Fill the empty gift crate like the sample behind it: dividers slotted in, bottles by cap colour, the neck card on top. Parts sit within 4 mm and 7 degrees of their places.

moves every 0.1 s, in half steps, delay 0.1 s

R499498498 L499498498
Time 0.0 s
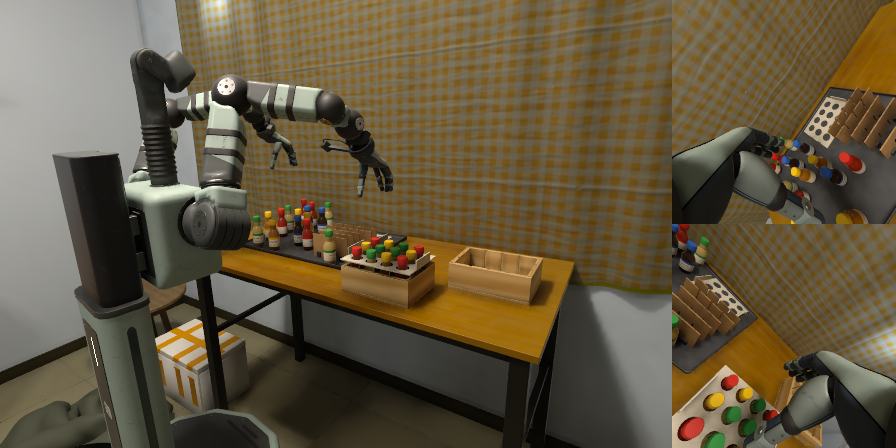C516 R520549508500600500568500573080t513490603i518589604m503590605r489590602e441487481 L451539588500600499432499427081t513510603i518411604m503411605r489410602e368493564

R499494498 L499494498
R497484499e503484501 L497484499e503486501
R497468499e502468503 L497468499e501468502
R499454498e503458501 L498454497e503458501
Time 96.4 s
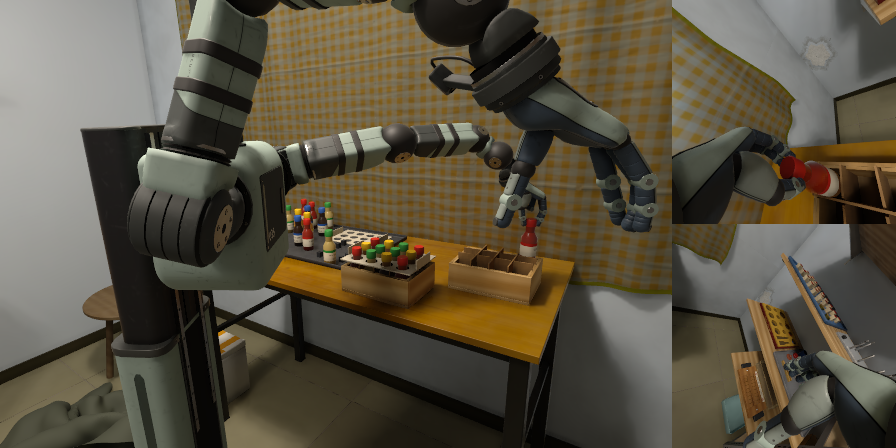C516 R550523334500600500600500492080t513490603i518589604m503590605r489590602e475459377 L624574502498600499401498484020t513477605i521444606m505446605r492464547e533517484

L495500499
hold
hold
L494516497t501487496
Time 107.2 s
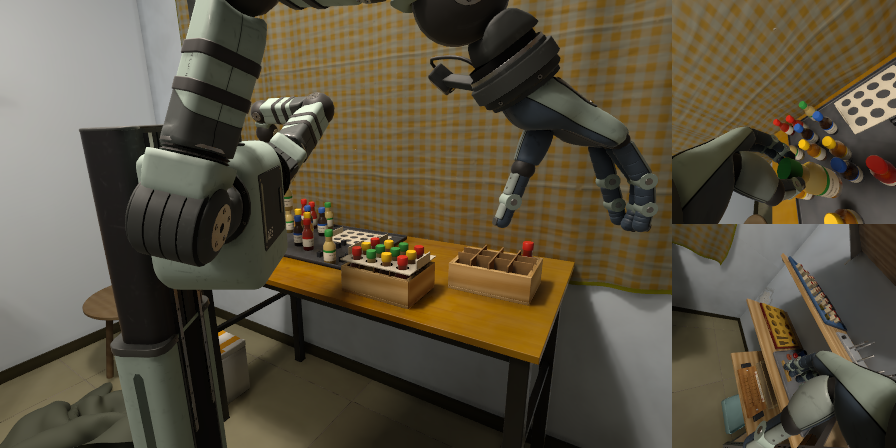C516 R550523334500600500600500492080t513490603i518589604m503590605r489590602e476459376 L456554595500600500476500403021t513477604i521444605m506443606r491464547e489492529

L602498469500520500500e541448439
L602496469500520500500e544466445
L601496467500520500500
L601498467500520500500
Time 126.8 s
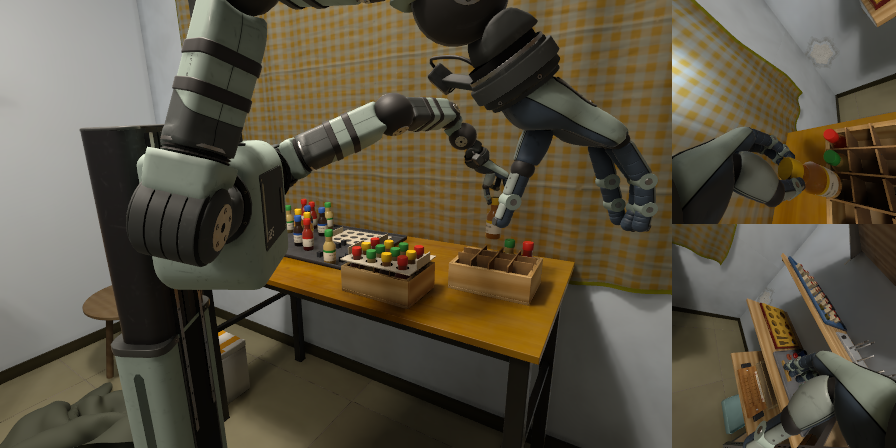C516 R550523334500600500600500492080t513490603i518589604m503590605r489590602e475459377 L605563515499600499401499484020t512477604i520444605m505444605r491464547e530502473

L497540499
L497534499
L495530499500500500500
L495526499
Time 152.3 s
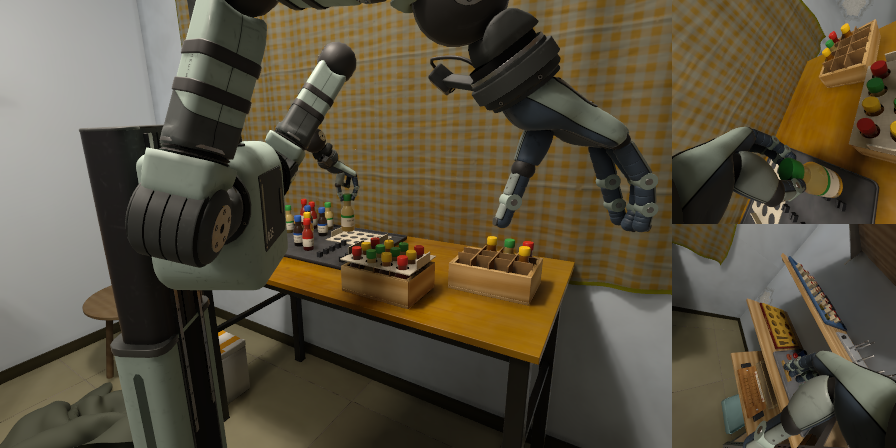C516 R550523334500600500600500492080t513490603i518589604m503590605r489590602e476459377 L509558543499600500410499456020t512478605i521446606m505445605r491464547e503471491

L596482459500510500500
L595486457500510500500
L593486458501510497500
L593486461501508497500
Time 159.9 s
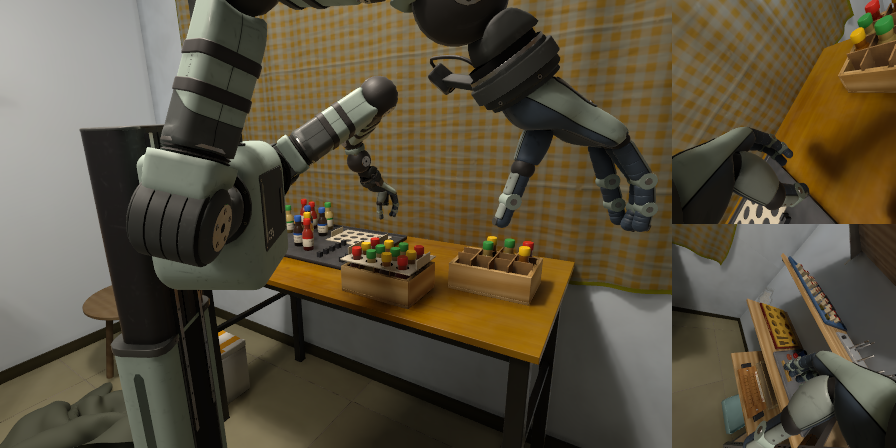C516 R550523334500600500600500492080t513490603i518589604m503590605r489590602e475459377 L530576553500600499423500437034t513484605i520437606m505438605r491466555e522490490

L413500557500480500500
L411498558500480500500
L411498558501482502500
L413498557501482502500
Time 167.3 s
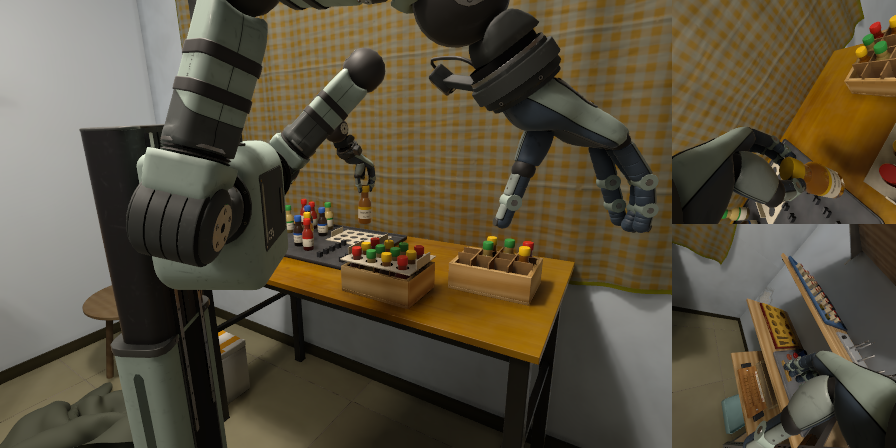C516 R550523334500600500600500492080t513490603i518589604m503590605r489590602e475459377 L523553540499600499423499436020t513478604i521445606m505446605r491464547e515478472

L594496460502522499500e519522452
L594496460501522497500e518524460
L596496459499522498500
L596498459499522498500
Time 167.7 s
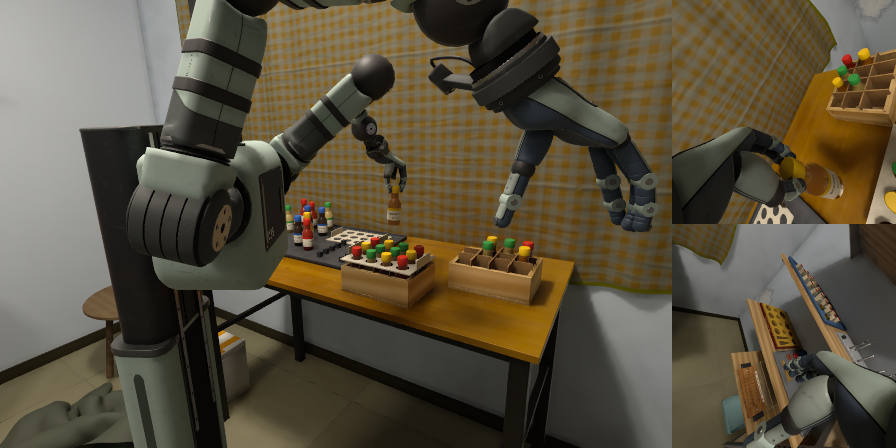C516 R550523334500600500600500492080t513490603i518589604m503590605r489590602e475459377 L545553531499600499413499450020t513478604i521445606m505446605r491464547e519483462

L594498460500522500500
L594496460500522500500
L594496460501522497500
L594496460501522497500e516524500
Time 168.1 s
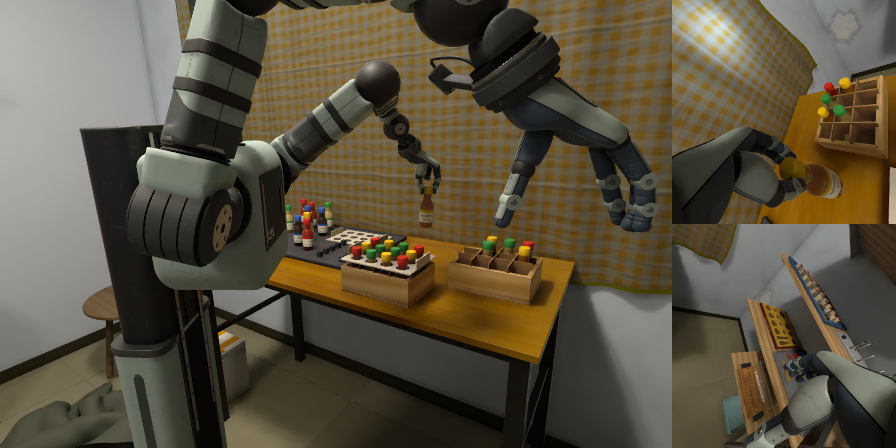C516 R550523334500600500600500492080t513490603i518589604m503590605r489590602e475459377 L566553522499600500406499466020t513478604i521445606m505446605r491464547e521486459

L594496460499522498500
L589500463499522498500
L581502468499520498500
L552514477502514499500
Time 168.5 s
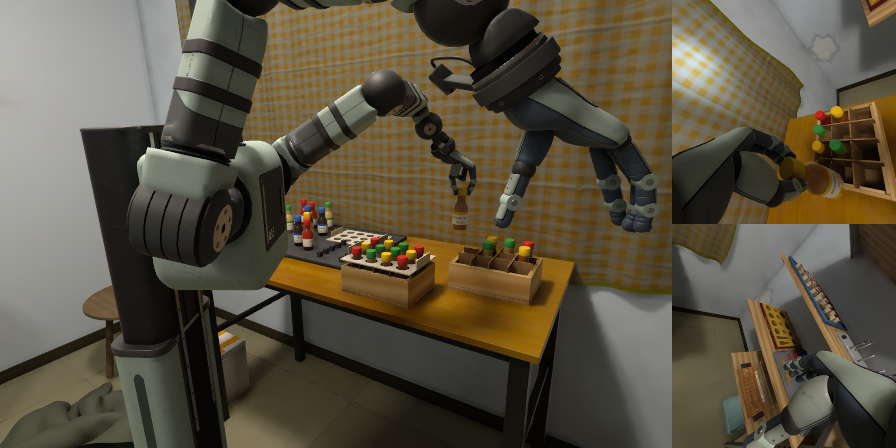C516 R550523334500600500600500492080t513490603i518589604m503590605r489590602e475459377 L587553514498600499402498482020t513478604i521445606m505446605r491464547e524490462

L520524491
L502518496499500498500t502486497i498510497m499507497
hold
hold
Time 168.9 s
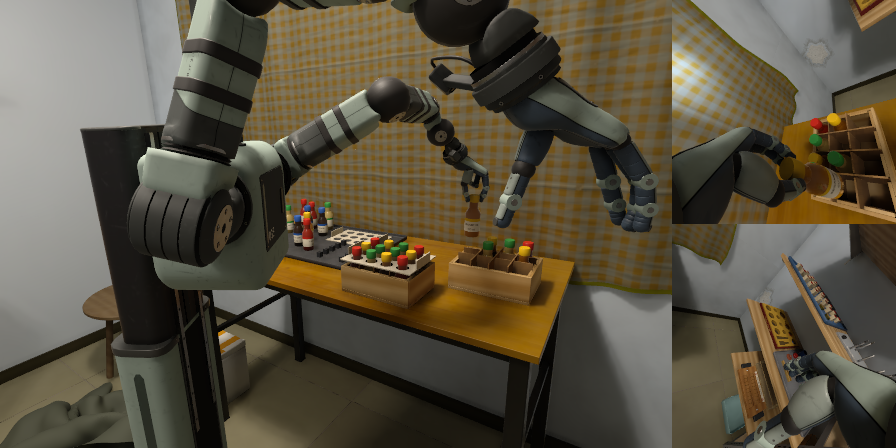C516 R550523334500600500600500492080t513490603i518589604m503590605r489590602e475459377 L590557512499600499401499484020t513479605i520446606m505447605r491464547e525493462

hold
hold
hold
hold
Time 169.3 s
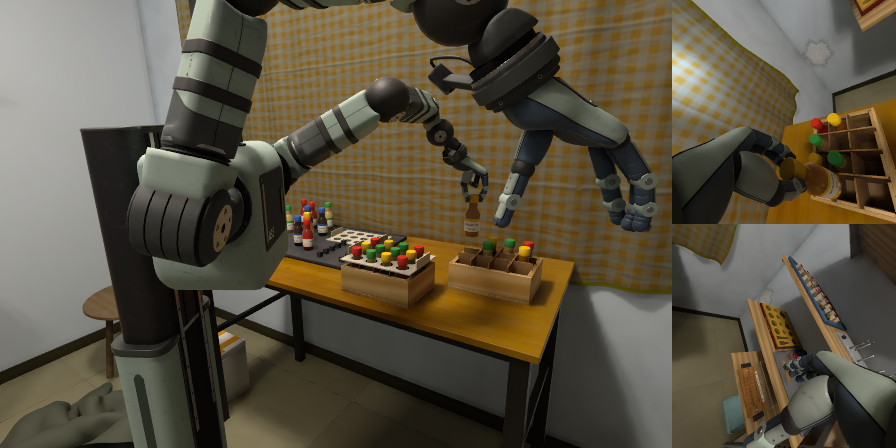C516 R550523334500600500600500492080t513490603i518589604m503590605r489590602e475459377 L590557513499600499401499484020t513479605i520446606m505447605r491464547e525493463

L497516499498500501500
L498534501496500500500
L498544501496500500500
L497544499
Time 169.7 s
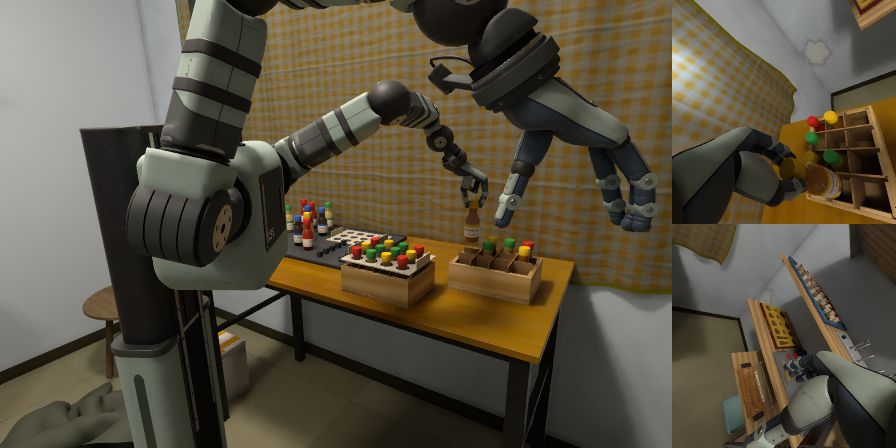C516 R550523334500600500600500492080t513490603i518589604m503590605r489590602e475459377 L590564513499600497401498484020t513479605i520446606m505447605r491464547e527496464

L496540500e513528499
L496534500
L497530499
L497528499
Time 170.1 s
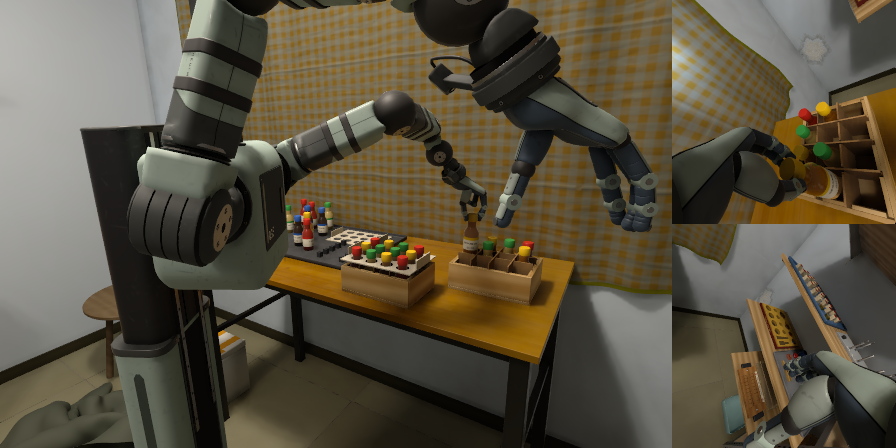C516 R550523334500600500600500492080t513490603i518589604m503590605r489590602e475459377 L590572513498600497401498484020t513479605i520446606m505447605r491464547e529500464

L497516499t501485496m501505498
hold
hold
hold
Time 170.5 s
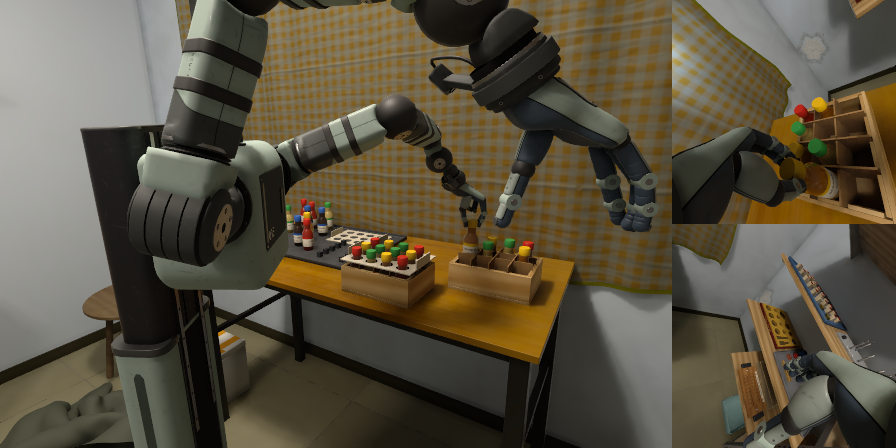C516 R550523334500600500600500492080t513490603i518589604m503590605r489590602e475459377 L590575513498600497401498484020t513479605i520446606m506447605r491464547e530502464

L497516499
L497536499
L497548499
L497550499498500501500
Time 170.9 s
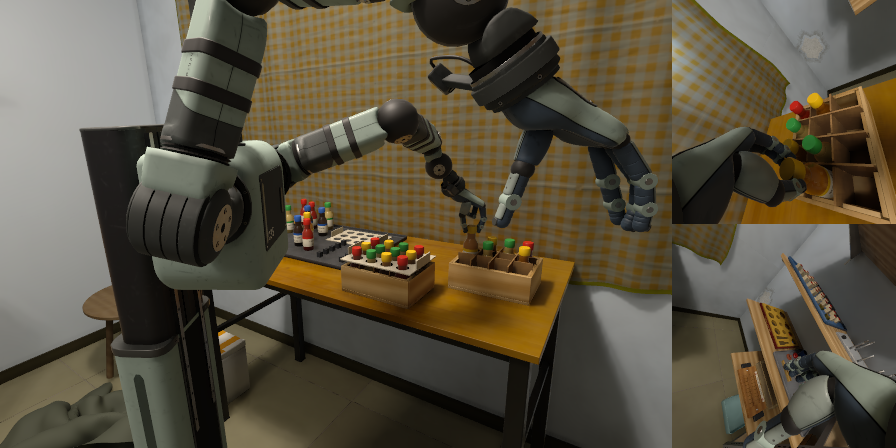C516 R550523334500600500600500492080t513490603i518589604m503590605r489590602e475459377 L589582513498600497401498484020t513479605i520446606m506446605r491464547e531505464

L499542498
L497528499t501489497i499507498m499504498
L496514498t500496499i500502499m500501499
L497504499t500501500i500499500m501500500
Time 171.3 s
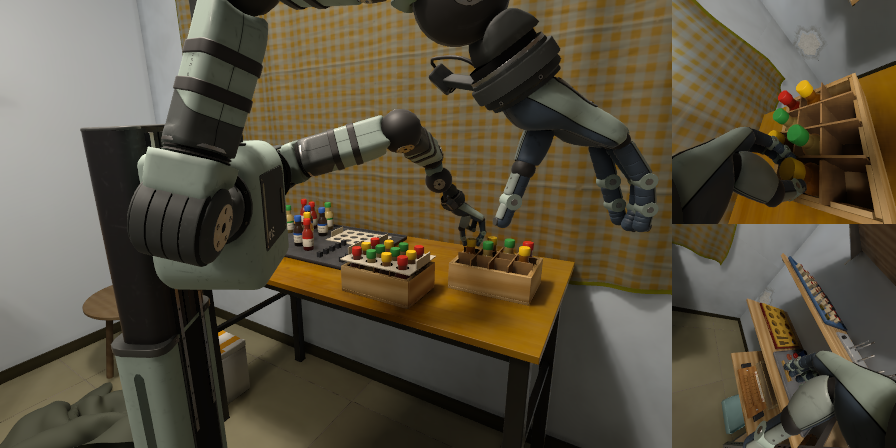C516 R550523334500600500600500492080t513490603i518589604m503590605r489590602e475459377 L590589513498600496401497484021t512480605i520446606m505446605r491464547e532509465

Lm501499500
Li500499500m500499500
Lt500501500i500499500m500498500
Lt500503500i500497500m500496500
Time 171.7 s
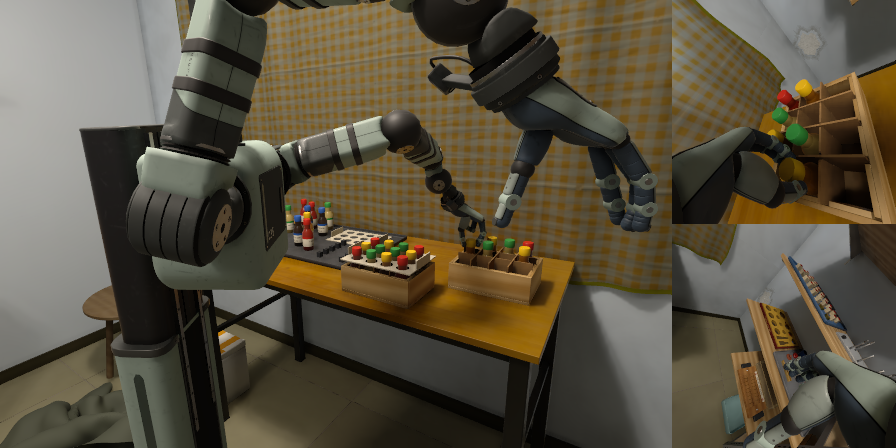C516 R550523334500600500600500492080t513490603i518589604m503590605r489590602e475459377 L590589513498600496401497484024t512481605i520444606m506445605r491464547e532509465

L497498499t500506500i500492500m500493501r500501502
Lt501504499m499494500r500501504
Lt500501499i499496499r500501504
L497494499t500499500r500501505
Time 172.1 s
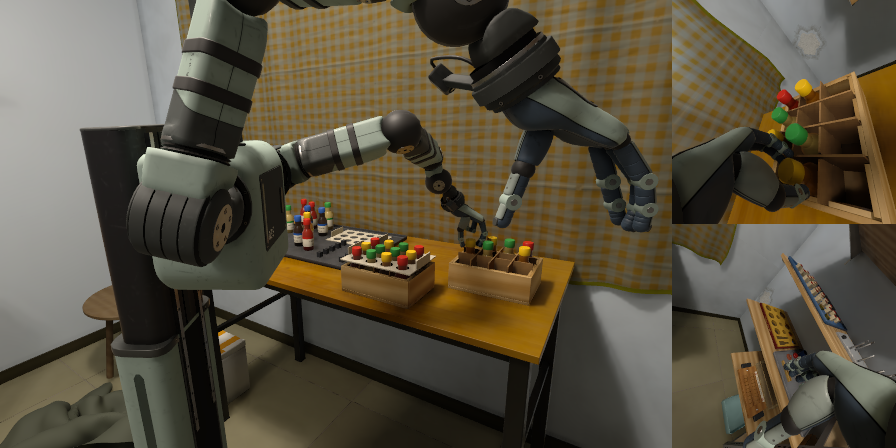C516 R550523334500600500600500492080t513490603i518589604m503590605r489590602e475459377 L589589513498600496401497484035t513486604i520437606m505438605r492465550e532509465

L497482499r500501505
L496468500t500499500e497490495
L485458506499496498500
L468460516502492499500
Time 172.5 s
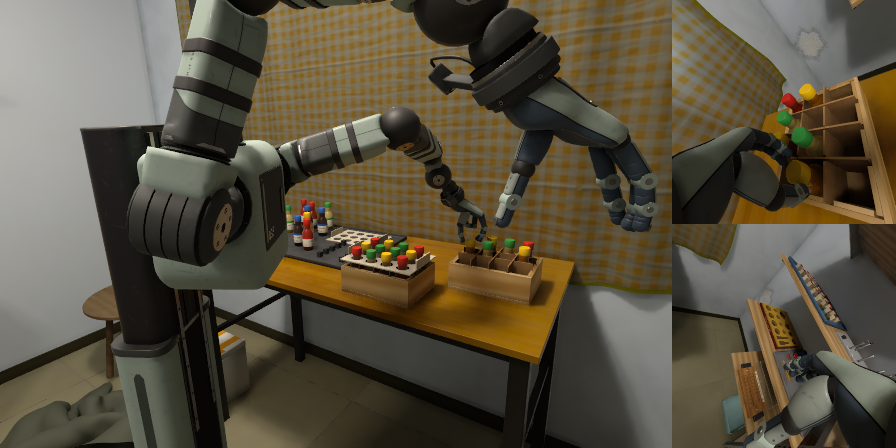C516 R550523334500600500600500492080t513490603i518589604m503590605r489590602e475459377 L588584513499600496402498482034t513484604i520437605m505438605r492466555e532506464

L441474534502486499500
L418488550500482500500
L409496555500478500500
L407498556501478502500e498492520
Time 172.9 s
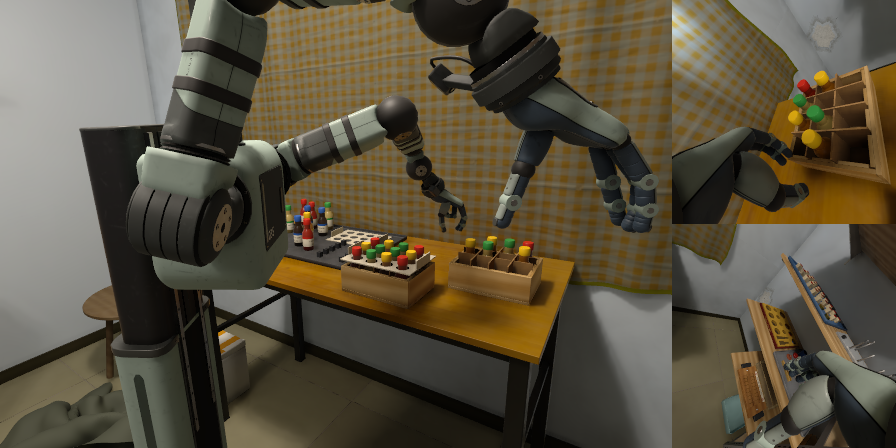C516 R550523334500600500600500492080t513490603i518589604m503590605r489590602e475459377 L572580523500600496405499469034t513484604i520437605m505438605r492466555e530501466

L407496556501478502500e498494524
L406496554501478502500e496490533
L405496555501478502500e495488540
L406496557500478500500e495488547
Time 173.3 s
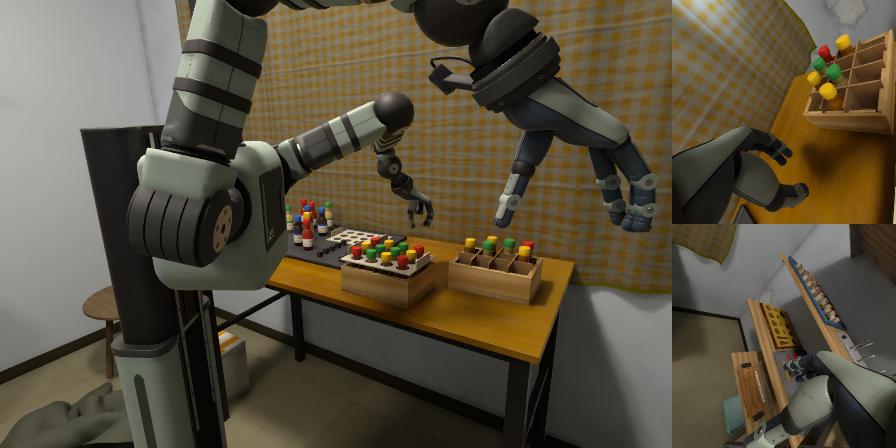C516 R550523334500600500600500492080t513490603i518589604m503590605r489590602e475459377 L552580536499600497411498454034t513484604i520437605m505438605r492466555e529499473

L407496556502478499500e492490551
L408496553500478500500e488490555
L406496554501478502500
L407496556501478502500
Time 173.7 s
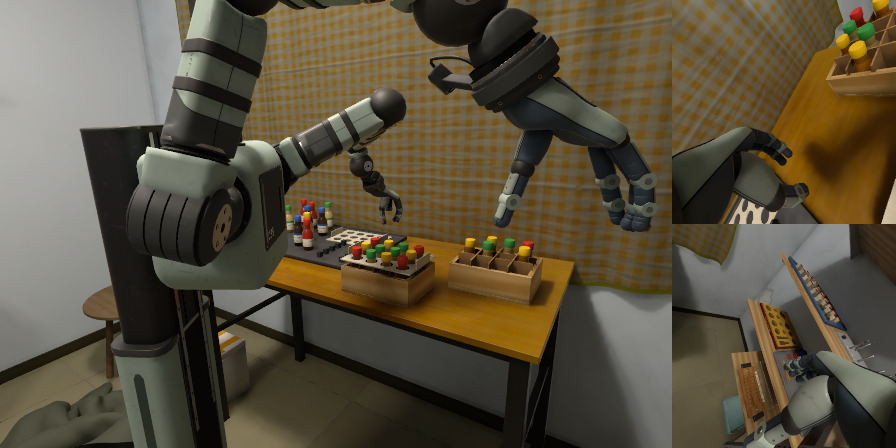C516 R550523334500600500600500492080t513490603i518589604m503590605r489590602e475459377 L532579548500600498421499439034t513484604i520437605m505438605r492466555e526496486

L407494556502478499500
L406494554502478499500
L406496554501476502500e471502563
L409496555501476502500e470508561
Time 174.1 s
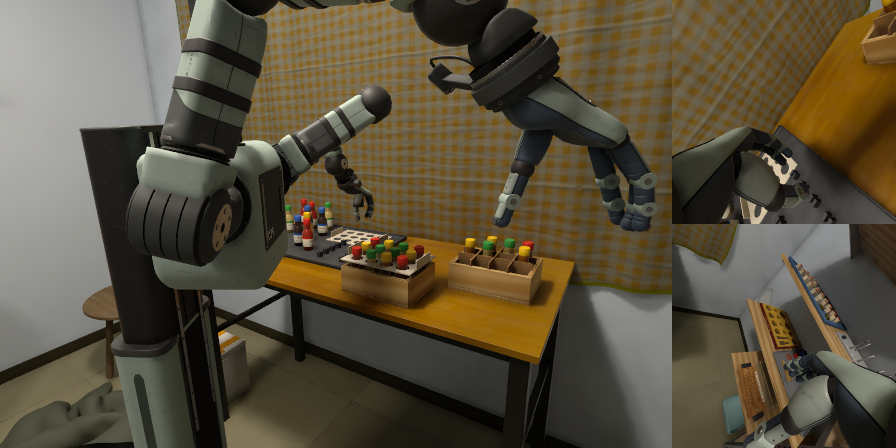C516 R550523334500600500600500492080t513490603i518589604m503590605r489590602e476459377 L511578561500600498432499426034t513484604i520437605m505438605r492466555e519494502

L409496555502478499500e463508565
L406496554502478499500e458504563
L406494554503478501500
L408494553501478502500
